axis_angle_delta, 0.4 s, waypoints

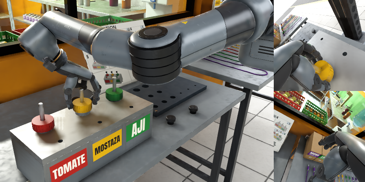R 432 -396 466, -1 0 -100, 90 -43 -1, 96, tips 17 -13 122, 29 106 123, 6 107 125, -18 107 121. L 478 402 159, -1 0 -100, 39 92 -1, 55, tips 16 -9 124, 27 -81 125, 6 -81 125, -13 -42 57. Base. Camera -67 907 543, 51 -74 -43, -82 -58 3

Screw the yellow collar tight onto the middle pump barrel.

right position: -0.1 0.0 0.0; rotation: 0.14 -0.11 0.98 0.2; ring: 0.0 0.0 0.0
left position: 0.1 0.1 0.1; rotation: 0.00 0.00 1.00 51.5; gripper: 6.7; thumb: 0.0 0.4 0.0; index: 0.1 -0.7 0.0; middle: 0.0 -0.6 0.0; ring: 0.0 0.1 0.8
base: 0.0 0.0 -0.1
